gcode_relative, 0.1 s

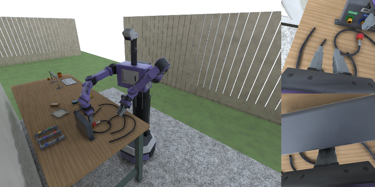R 590 -94 78, -9 2 -100, -27 -96 0, 2. L 465 112 144, 68 -19 -70, -27 -96 -1, 28. Base. Camera 1176 696 804, -78 -43 -46, -48 88 1

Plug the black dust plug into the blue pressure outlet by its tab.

T1 G91 G1 X-0.5 Y0.1 Z-0.1 A0.0 B0.0 C0.0 S23.7
M100 (base) 0.4 0.0 0.0
